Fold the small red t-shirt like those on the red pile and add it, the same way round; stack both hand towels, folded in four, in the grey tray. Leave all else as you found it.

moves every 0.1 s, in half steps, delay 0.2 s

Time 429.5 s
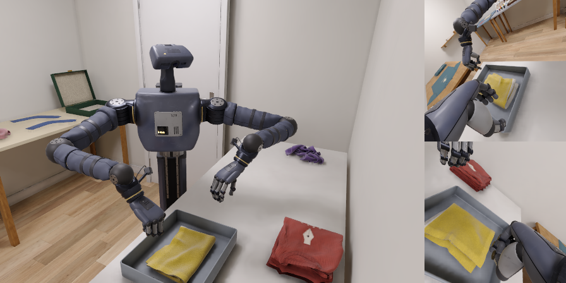C522 R459651428500600500588500453000t521544580i518548625m506543574r490540566l478539560e368601475 L515642472500600500589500546046t515484624i521423625m504422625r487422622l472420610e587597542

R532464490
R519478495
hold
hold
hold
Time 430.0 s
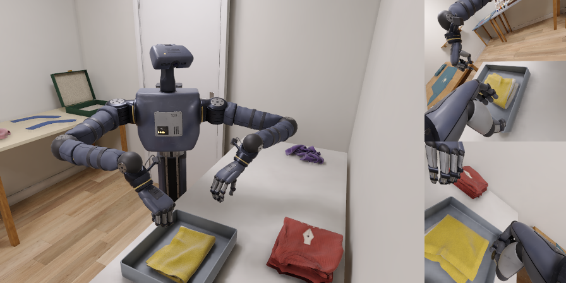C522 R466642427500600500588500453000t521544580i518548625m506543574r490540566l478539560e373598473 L515642472500600500589500546046t515484624i521423625m504422625r487422622l472420610e587597542

R481524507501500504500
R465546514502500506500e470512512
R457554517505500507500e468512512
R459550516505500507500
R465550514505498507500
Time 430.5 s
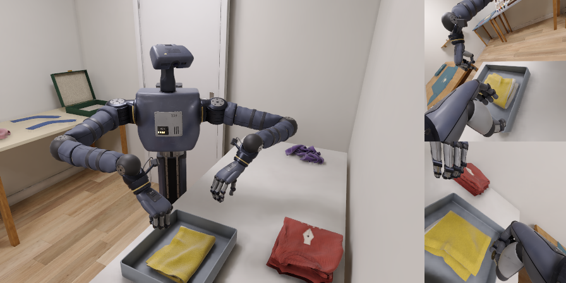C522 R461648428497600501588503453000t521544580i518548625m506543574r490540566l478539560e369600475 L515642472500600500589500546046t515484624i521423625m504422625r487422622l472420610e587597542

R472548511503498507500
R478548511503500507500
R482546509503500507500
R485544506
R489544504501500502500
